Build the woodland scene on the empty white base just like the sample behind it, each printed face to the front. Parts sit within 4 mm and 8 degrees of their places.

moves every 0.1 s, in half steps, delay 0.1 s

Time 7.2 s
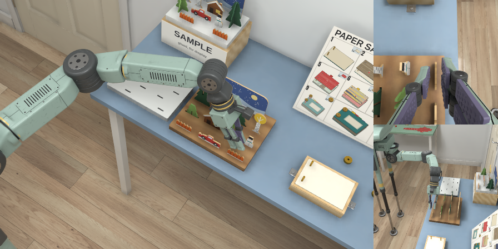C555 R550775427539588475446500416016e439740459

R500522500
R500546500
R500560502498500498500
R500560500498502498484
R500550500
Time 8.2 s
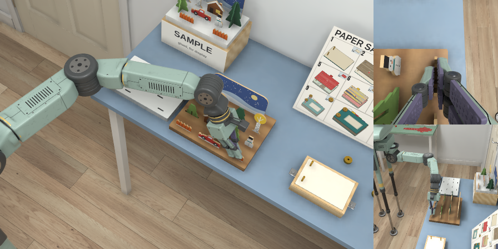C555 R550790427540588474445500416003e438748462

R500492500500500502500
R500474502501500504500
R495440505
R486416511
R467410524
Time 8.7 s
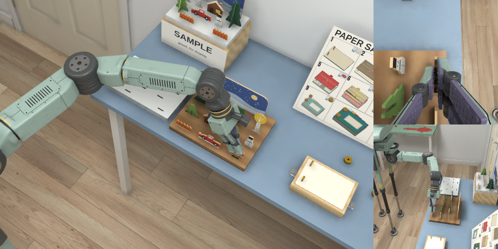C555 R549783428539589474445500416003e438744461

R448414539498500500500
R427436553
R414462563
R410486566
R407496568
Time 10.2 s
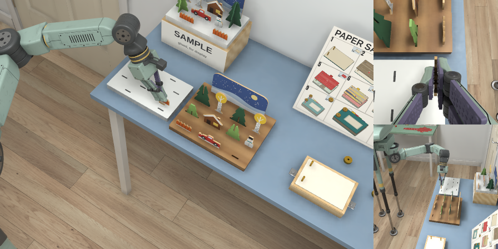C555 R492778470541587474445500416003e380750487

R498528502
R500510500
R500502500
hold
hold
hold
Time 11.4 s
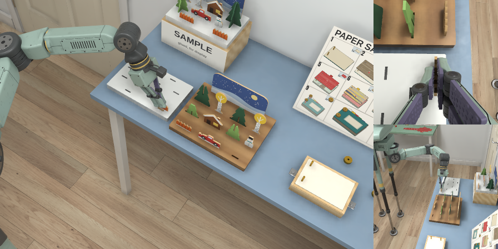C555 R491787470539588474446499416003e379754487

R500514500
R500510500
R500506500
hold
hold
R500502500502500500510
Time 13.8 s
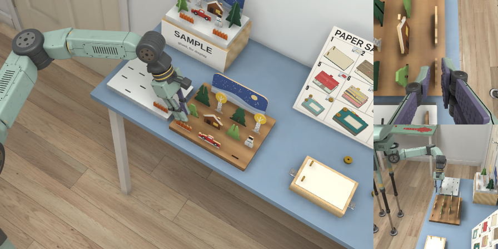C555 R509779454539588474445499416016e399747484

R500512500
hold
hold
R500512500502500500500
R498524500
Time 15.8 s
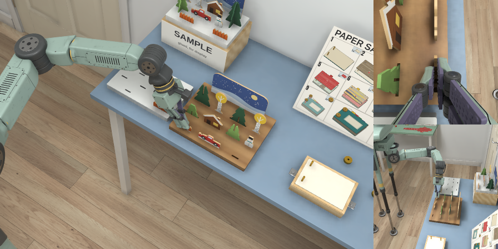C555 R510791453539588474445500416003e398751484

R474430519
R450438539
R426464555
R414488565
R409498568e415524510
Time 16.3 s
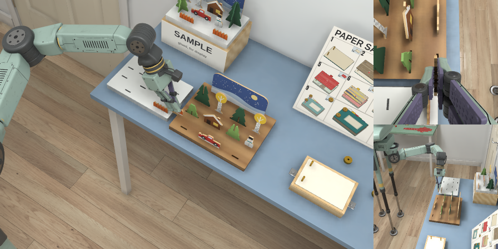C555 R501776461540588475446500416003e389745485

R407504568
R407506570
R409506570
R412508566
R421522560
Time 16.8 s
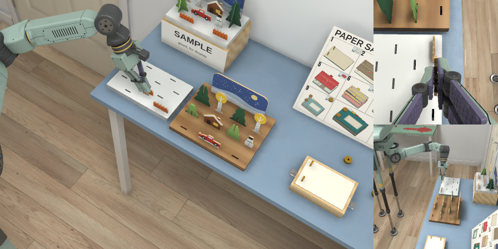C555 R477776478540588475446500416003e367751486

R436538549500502502500
R464546528
R486544511
R498528502
R500510500
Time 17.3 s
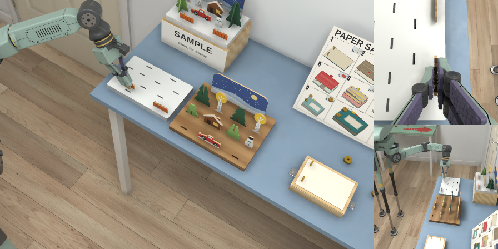C555 R463784489539588474445499416003e355758485

R500502500
hold
hold
hold
R500502500
R500506500
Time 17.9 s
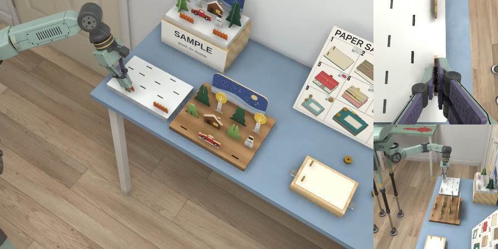C555 R463787489539588474445500416003e355758484

R500508498
R500510500
R500512500
R500516500
R500514500
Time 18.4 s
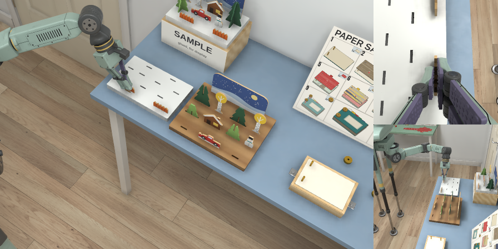C555 R463789489539588474445500416003e355760484

R500510500
R500504500
hold
R500502500
hold
R500502500500500500510
hold
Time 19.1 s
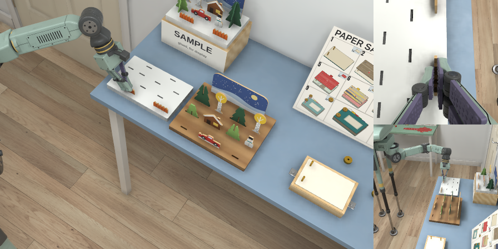C555 R463791489539588474445500416003e354761484

hold
hold
hold
hold
R500480500498500498500
R502458498497500495500
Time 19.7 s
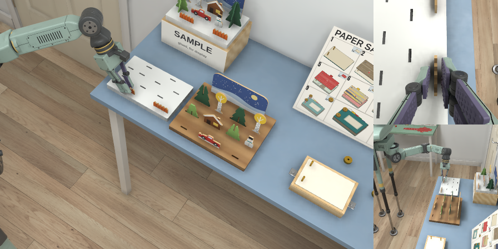C555 R463791489539588474445500416016e354761484

R514434491495500493500
R529424479494500491500
R552430461492500488500
R571450449492500486500
R585474441491500486500
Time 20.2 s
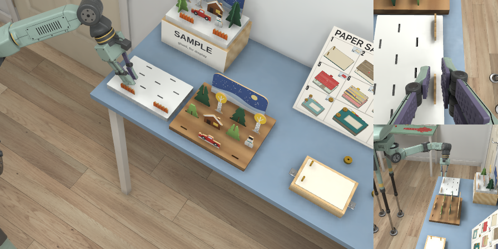C555 R469775484545584470445500416016e358756485

R588490438491500486500
R590500434491500486500
R593502432491500484500
R590502436491500484500
R590500436491500484500
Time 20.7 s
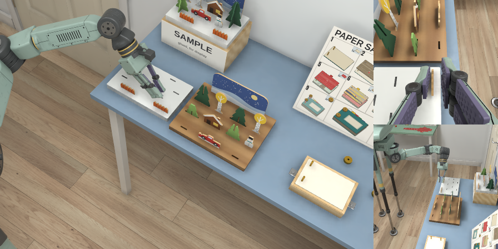C555 R492772468555575464445500416016e374758487

R588502438492498486500
R590502434492498486500
R590502434491500486500
R588504438491500484500
R578516446492500486500
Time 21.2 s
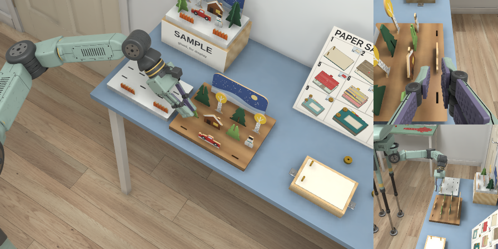C555 R515772451563565458445499416016e391761485

R566528454492498486500
R540538471494498491500
R519542487497500493500
R504526499499500496500
hold
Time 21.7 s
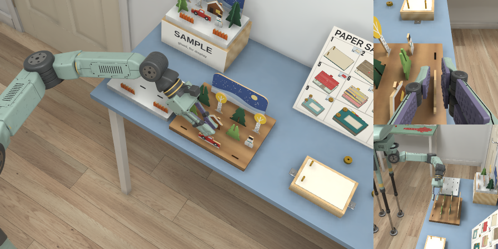C555 R529779441569556454445500416016e401768482

hold
hold
R500518500
R500536500
R500546500
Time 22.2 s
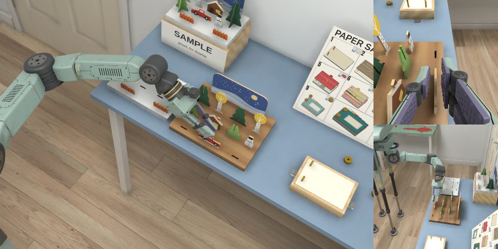C555 R529782441569556454445500416016e400770482

R500544500500500500484
R500530500
R500516500
hold
R500504500
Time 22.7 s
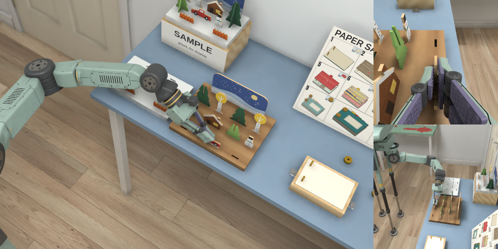C555 R530790441570555454445500416005e399775482

hold
hold
R500488500
R500468502500498502500
R493436507
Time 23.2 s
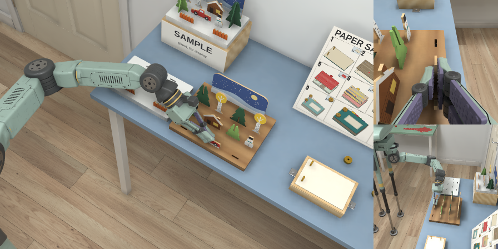C555 R530790441570556454445500416003e399775482

R483416515
R463416535
R445430554
R429456570
R422476577e431514509
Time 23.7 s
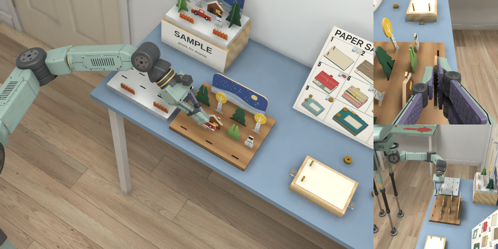C555 R522771448570556455446500416003e394766484

R417490580e432524505
R420496578e435522502
R419496580500502500500
R417496582
R417496582
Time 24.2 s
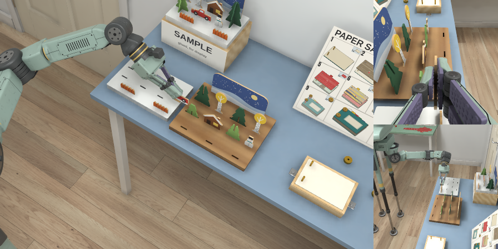C555 R502767468570556455446500416003e377770486

R420500578
R420514578500500500500
R424532575
R442560556
R462580537
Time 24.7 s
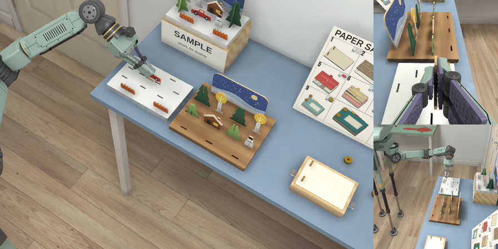C555 R480770488570555455446500416003e362774484

R482576519
R495554507
R500530500
R500512500
hold
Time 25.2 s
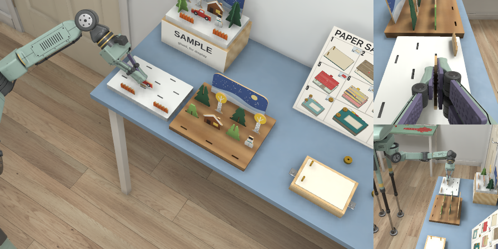C555 R475785493570555454446500416003e358783481

hold
R500504500
R500506500
R498508500
R498510500
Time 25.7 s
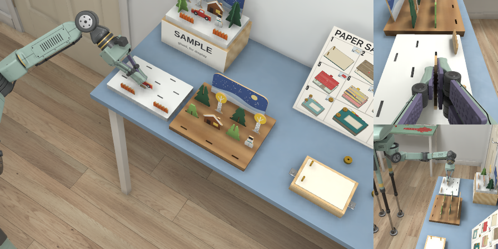C555 R475786494570555455446500416003e358784480

R500514500
R500516500500500500500
R500514500
R500510500
hold
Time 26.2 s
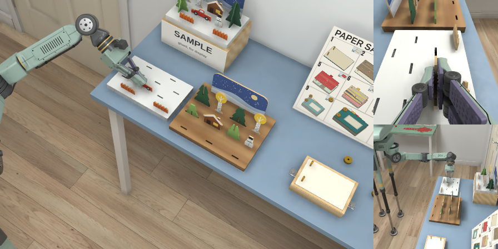C555 R475790493570555455446500416003e357786480

hold
R500504500500500500510
hold
hold
hold
hold
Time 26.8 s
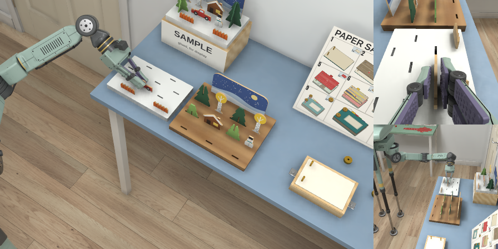C555 R475790493570555455446500416016e357786480

hold
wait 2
R500480500
R502456498
R511430494
R523418486
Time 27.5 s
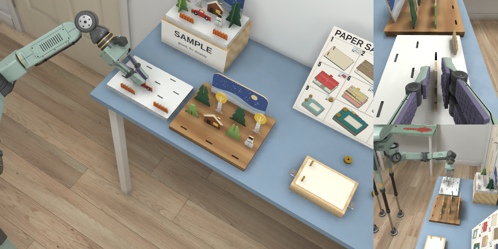C555 R475786493570555455446500416016e358784480

R544416474
R563430459
R579452448
R591472442
R595490439
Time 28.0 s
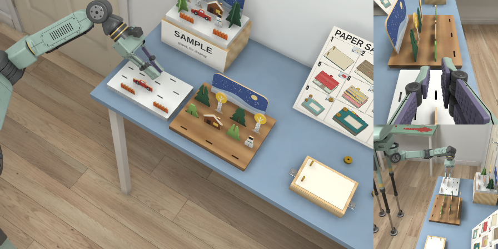C555 R488767485570555455446500416016e368772485

R593500441
R593502439498500498500
R598504438
R597504439
R593506443
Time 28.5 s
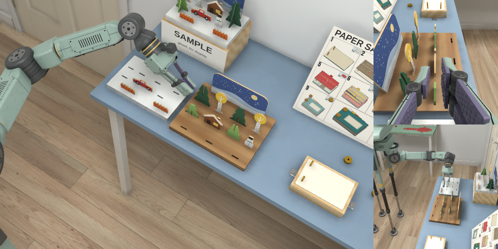C555 R513766469570555454445499416016e387767486

R584516447
R572530455
R544540472
R520544490
R504528501
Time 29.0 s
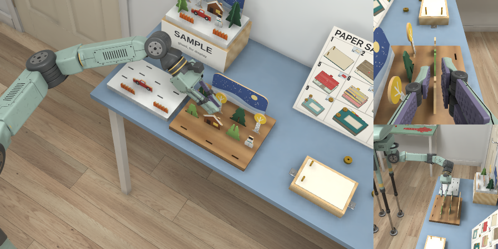C555 R533773456570555454445499416016e404766482

R500512500500500498500
hold
hold
R500520502
R500540500
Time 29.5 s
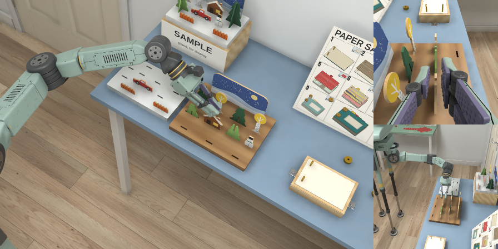C555 R533775456570554454445500416016e403769482

R500552500
R500548500500500500484
R500532500
R500518500
hold
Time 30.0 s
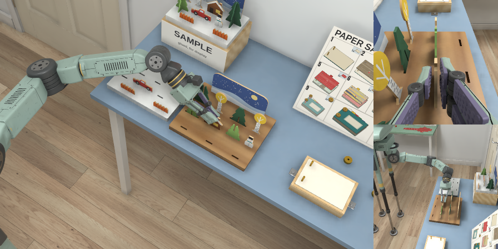C555 R533786456571554454445500416008e402775481

hold
hold
R500486500
R498466502502498502500
R493438505
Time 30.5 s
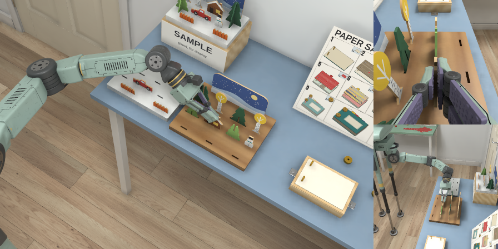C555 R533786457571554454445500416003e402774481

R485418513
R465418532498502500500
R445428550
R430454566
R423474573
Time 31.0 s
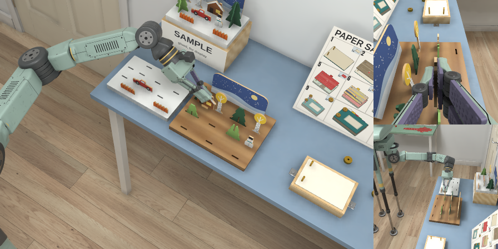C555 R524766464570554454446500416003e398765484

R418488576
R418492578
R418496578
R418500578
R421514572500500500500
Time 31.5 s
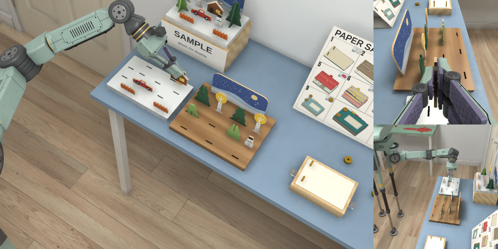C555 R505763482570554454446500416003e382766486

R428532567
R445560552
R463580535
R482574517
R495552507500500500500
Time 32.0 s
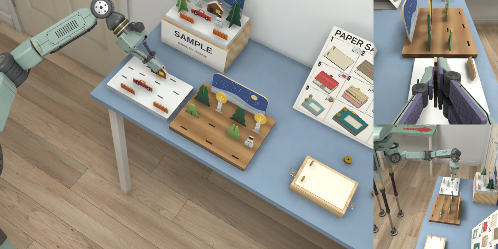C555 R488776498571554454446500416003e371774485

R500528502
hold
hold
hold
R498504498
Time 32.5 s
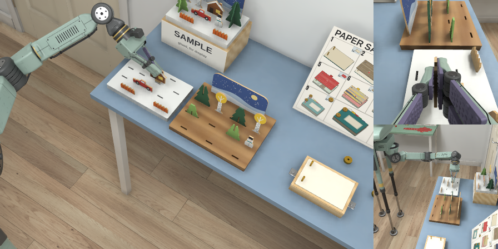C555 R488782498571554454446500416003e370778484

R498506498502500502500
R500508498
R500510498
R500514500
R500516500
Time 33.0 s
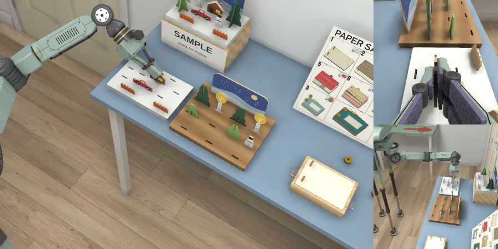C555 R488783498571555455446500416003e370778484

R500516500
R500510500
hold
hold
R500502500500502500510
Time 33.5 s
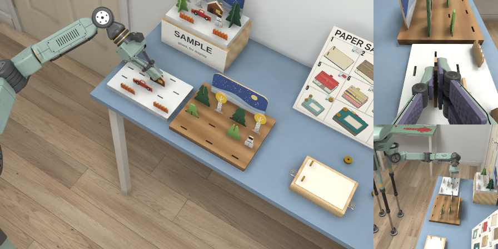C555 R488786498570555455446500416003e370780483

hold
R500502498500500500500
R500500500
R500500500
hold
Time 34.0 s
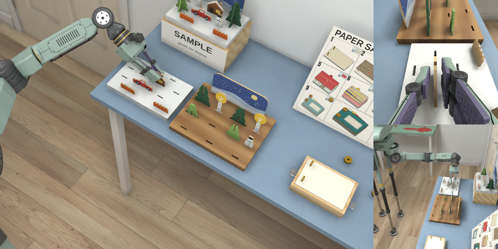C555 R488786498570555454445500416016e370780483

hold
R500480500
R502458498
R512434490
R527422479
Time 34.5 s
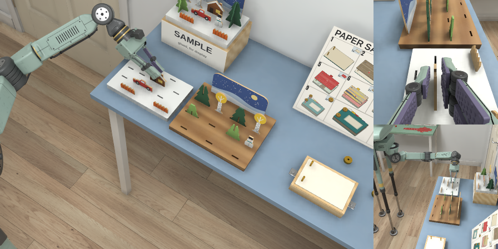C555 R488780498570555454445500416016e370778484

R546430460
R564446445
R578470434
R583486431
R583498431
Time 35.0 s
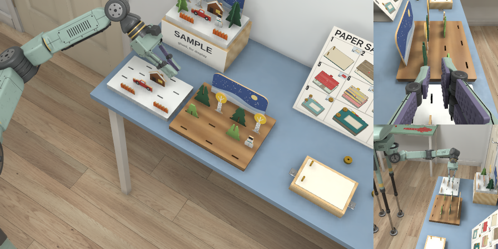C555 R503767485570555454445500416016e380768486

R585498429
R583498429
R581498430
R583498431
R583498431500498498500
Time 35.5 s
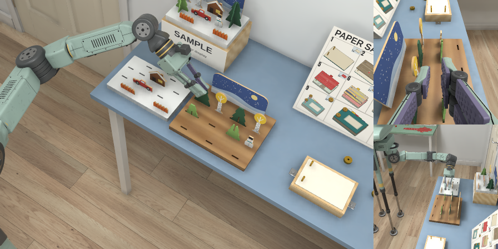C555 R525766466570555454445500416016e396764484

R583500431
R580502432
R573512437
R561528449
R538538471
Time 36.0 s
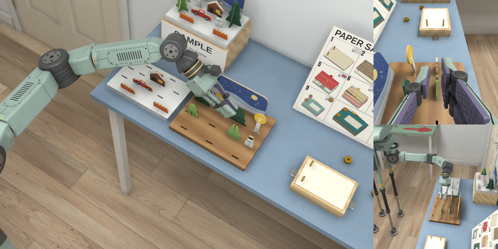C555 R545767449570555454445500416016e415760478

R517540487
R502526498
R498510500
hold
R500500500
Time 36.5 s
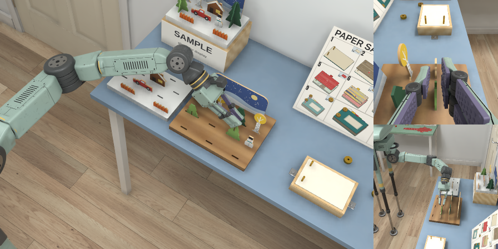C555 R549774446570555455446500416016e418763476

hold
R502504500498502500500
R502514498
R502530498
R500542500
R500544502
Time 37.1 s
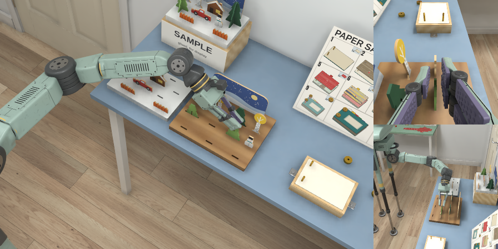C555 R549778446570554454445500416016e419765476

R500542500500500500484
R500530500
R500514500
hold
hold
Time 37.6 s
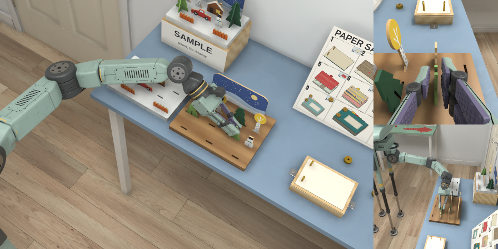C555 R549785446570554454445500416016e418770475

R500500500
hold
hold
hold
hold
